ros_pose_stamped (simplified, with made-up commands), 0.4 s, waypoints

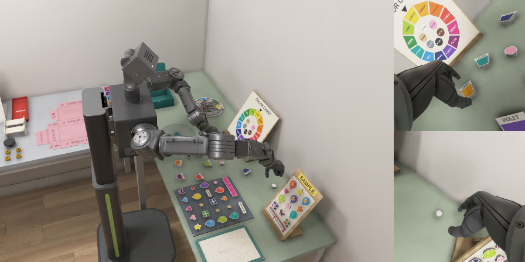R 633 -268 116, 0 0 -100, 100 -1 0, 26, tips 13 12 104, 13 66 105, 5 36 63, -8 33 56, -18 33 50. L 461 92 37, 0 0 -100, -100 -1 0, 34, tips 12 -7 105, 13 -71 106, 5 -36 62, -8 -34 55, -18 -33 50. Base. Camera -49 -1219 1265, 24 74 -64, 96 -27 5
right_pose: {position: {x: 0.6327, y: -0.2676, z: 0.1164}, orientation: {x: 0.711, y: 0.703, z: 0.000, w: 0.001}}
right_gripper: {position: 0.0264}
right_thumb: {thumb_x: 0.0127, thumb_y: 0.0124, thumb_z: 0.1041}
right_index: {index_x: 0.0129, index_y: 0.0662, index_z: 0.1052}
right_middle: {middle_x: 0.0051, middle_y: 0.0365, middle_z: 0.0627}
right_ring: {ring_x: -0.0084, ring_y: 0.0334, ring_z: 0.0556}
right_little: {little_x: -0.0181, little_y: 0.0331, little_z: 0.0499}
left_pose: {position: {x: 0.4615, y: 0.0919, z: 0.0373}, orientation: {x: -0.712, y: 0.702, z: 0.000, w: 0.002}}
left_gripper: {position: 0.0337}
left_thumb: {thumb_x: 0.0122, thumb_y: -0.0074, thumb_z: 0.1047}
left_index: {index_x: 0.0126, index_y: -0.0714, index_z: 0.1057}
left_middle: {middle_x: 0.0051, middle_y: -0.0361, middle_z: 0.0619}
left_ring: {ring_x: -0.0083, ring_y: -0.0342, ring_z: 0.0552}
left_little: {little_x: -0.0177, little_y: -0.0326, little_z: 0.0499}
base: {forward: 0.0000, left: 0.0000, turn_left: 0.000}

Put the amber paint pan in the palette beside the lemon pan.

right_gripper: {position: 0.0267}
right_thumb: {thumb_x: 0.0128, thumb_y: 0.0121, thumb_z: 0.1041}
right_index: {index_x: 0.0129, index_y: 0.0664, index_z: 0.1052}
right_middle: {middle_x: 0.0059, middle_y: 0.0364, middle_z: 0.0623}
right_ring: {ring_x: -0.0085, ring_y: 0.0333, ring_z: 0.0556}
right_little: {little_x: -0.0179, little_y: 0.0332, little_z: 0.0499}
left_pose: {position: {x: 0.4605, y: 0.0936, z: 0.0186}, orientation: {x: -0.709, y: 0.706, z: 0.001, w: 0.001}}
left_gripper: {position: 0.0283}
left_thumb: {thumb_x: 0.0122, thumb_y: -0.0126, thumb_z: 0.1047}
left_index: {index_x: 0.0126, index_y: -0.0655, index_z: 0.1057}
left_middle: {middle_x: 0.0051, middle_y: -0.0362, middle_z: 0.0618}
left_ring: {ring_x: -0.0083, ring_y: -0.0345, ring_z: 0.0552}
left_little: {little_x: -0.0175, little_y: -0.0326, little_z: 0.0500}
